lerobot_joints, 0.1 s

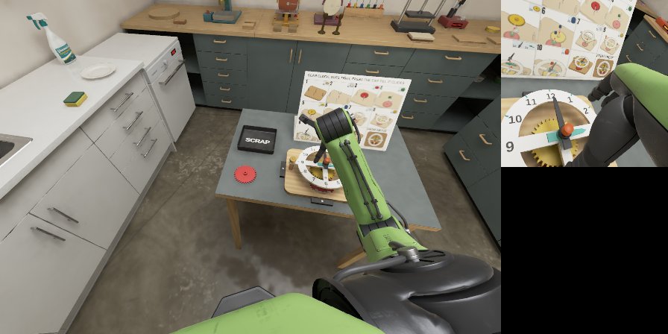R joints 18 34 116 -113 62, 486 -396 176, 7 -1 -100, 42 -91 4, 71, tips 15 -12 123, 16 105 124, 7 43 74, -10 40 66. Torso joints 771. Base. Camera 122 -21 669, 59 -17 -79, -27 -96 0
{"j1.pos": 17.9, "j2.pos": 34.0, "j3.pos": 116.2, "j4.pos": -113.0, "j5.pos": 62.0, "grip.pos": 74, "thumb_x.pos": 15.2, "thumb_y.pos": -11.7, "thumb_z.pos": 123.1, "index_x.pos": 15.5, "index_y.pos": 105.0, "index_z.pos": 123.9, "middle_x.pos": 6.5, "middle_y.pos": 43.2, "middle_z.pos": 74.3, "ring_x.pos": -10.0, "ring_y.pos": 40.5, "ring_z.pos": 66.0, "t1.pos": 771.3, "forward.pos": 0.0, "left.pos": 0.0, "turn_left.pos": 0.0}

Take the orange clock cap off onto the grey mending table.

{"j1.pos": 17.5, "j2.pos": 34.0, "j3.pos": 114.6, "j4.pos": -112.1, "j5.pos": 62.2, "grip.pos": 57, "thumb_x.pos": 15.2, "thumb_y.pos": 1.3, "thumb_z.pos": 124.2, "index_x.pos": 15.5, "index_y.pos": 93.0, "index_z.pos": 124.9, "middle_x.pos": 6.3, "middle_y.pos": 43.7, "middle_z.pos": 74.9, "ring_x.pos": -10.0, "ring_y.pos": 40.5, "ring_z.pos": 65.9, "t1.pos": 771.3, "forward.pos": 0.1, "left.pos": 0.0, "turn_left.pos": 0.0}
